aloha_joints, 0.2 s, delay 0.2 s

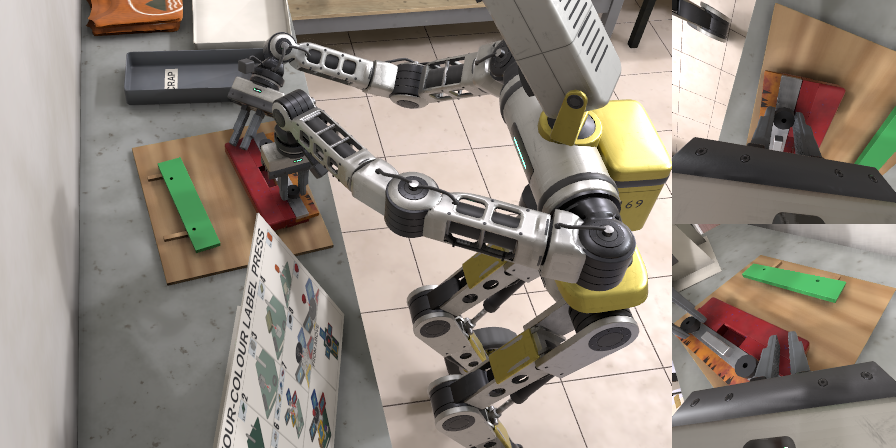R joints 33 36 -3 74 -97 80 -60, 569 -297 49, 46 70 -54, 84 -55 0, 14. L joints 87 -23 -88 36 -93 90 164, 477 -151 53, 0 0 -100, 97 25 0, 26. Torso joints 323. Base. Camera 616 981 1314, -13 -63 -77, -99 14 5
[1.522, -0.403, -1.542, 0.636, -1.631, 1.566, 2.863, 0.24, 0.580, 0.625, -0.045, 1.292, -1.692, 1.398, -1.054, 0.13, 0.323, 0.000, 0.000, 0.000]

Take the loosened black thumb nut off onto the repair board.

[1.522, -0.407, -1.542, 0.628, -1.630, 1.565, 2.839, 0.33, 0.580, 0.622, -0.055, 1.282, -1.703, 1.399, -1.056, 0.13, 0.323, 0.000, 0.000, 0.000]
